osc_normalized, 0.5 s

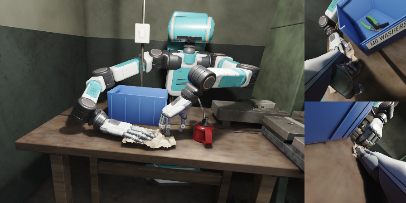R 604 -320 667, 8 37 -92, 19 90 38, 27, tips 56 104 74, 27 141 91, 5 151 95, -18 142 91, -39 120 81. L 593 -159 739, -1 15 -99, 5 99 15, 34, tips 15 -23 122, 21 -72 123, 4 -72 123, -13 -72 120, -28 -74 108. Camera 1205 -301 1036, -95 9 -29, 7 100 5

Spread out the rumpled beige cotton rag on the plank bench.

[0.000, 0.003, -0.007, 0.000, 0.000, 0.000, 0.74, 0.000, 0.000, 0.000, 0.000, -0.008, 0.005, -0.001, -0.009, 0.011, 0.000, -0.011, 0.011, 0.000, 0.000, 0.000, 0.009, -0.004, 0.113, 0.000, 0.000, 0.000, 0.34, 0.003, -0.017, -0.006, 0.000, 0.009, 0.000, -0.001, 0.035, -0.006, 0.000, 0.020, 0.000, 0.000, 0.021, 0.000]
